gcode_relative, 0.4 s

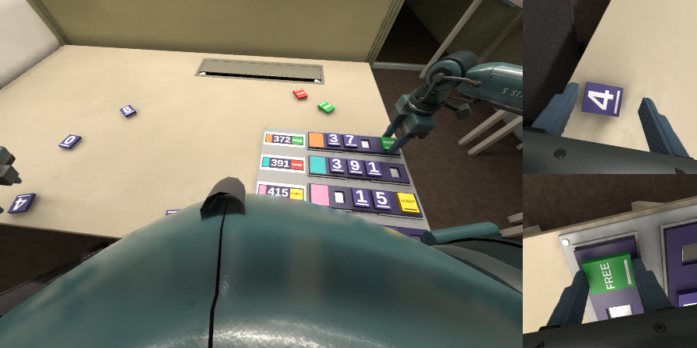R 412 -440 35, 0 -1 -100, -97 25 -1, 48. L 378 563 53, 1 46 -89, 100 -1 1, 68. Base. Head -8 58. Camera 98 -10 449, 53 -8 -85, -14 -99 0

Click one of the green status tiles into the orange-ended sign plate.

T1 G91 G1 X0.6 Y-0.5 Z-4.4 A-0.2 B0.2 C0.0 S57.7
